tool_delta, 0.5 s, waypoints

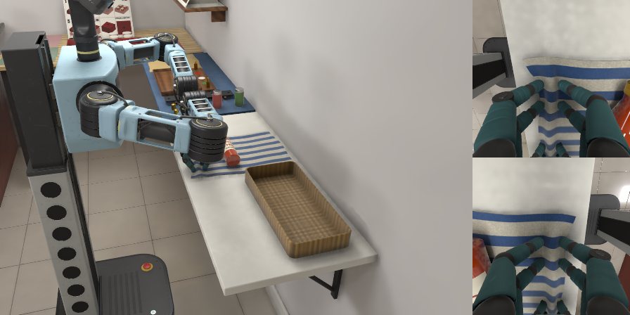R -117 713 1180, 1 100 0, -96 1 -27, 20, tips 19 -18 131, 19 18 131, -19 19 131, -19 -18 131. L -156 713 1319, 0 100 0, 96 0 27, 19, tips 19 17 131, 19 -18 131, -19 -18 131, -19 18 131. Base. Camera 730, 1 50 87, 100 -1 0

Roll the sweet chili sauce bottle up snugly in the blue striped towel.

R501490502500500500485t500509500i500493500m500493500r500509500 L501510503500500500481t500491500i500508500m500509500r500491500 B500500500
